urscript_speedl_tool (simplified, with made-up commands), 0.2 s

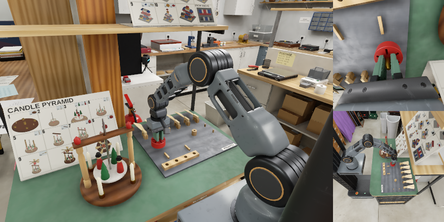R -28 537 750, 0 100 0, -84 0 -55, 14. Base. Camera 622, 1 47 88, 100 -2 0

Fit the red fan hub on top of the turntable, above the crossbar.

speedl(in_tool([0.018, 0.120, -0.216, 0.00, -0.01, -0.49]), a=5)
rq_move(232)
set_base([0.000, 0.000, 0.00])
